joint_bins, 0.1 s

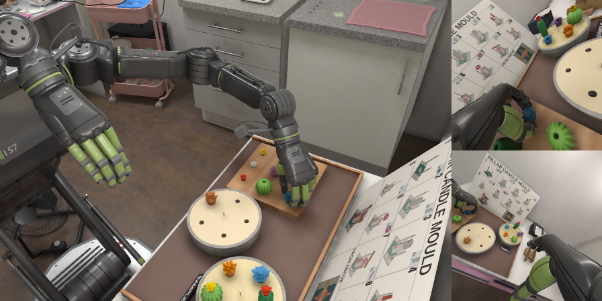R joints 122 20 -82 103 -93 98 -97, 427 -7 312, 0 0 -100, 100 0 0, 96, tips 15 -12 123, 21 106 124, 4 106 125, -13 107 122, -28 104 102. L joints 74 49 -68 69 85 -58 -14, 627 313 45, 0 -1 -100, -87 48 0, 32, tips 15 -21 125, 24 -68 126, 7 -68 126, -10 -40 66, -21 -39 59. Torso joints 372. Camera 903 -239 738, -49 57 -66, 79 61 -6

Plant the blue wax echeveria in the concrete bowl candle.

128 128 128 128 128 128 128 255 128 128 128 128 128 128 128 128 128 128 128 128 128 128 128 128 128 128 128 128 128 128 41 128 122 126 127 130 128 127 130 127 128 128 126 128 128 126 128
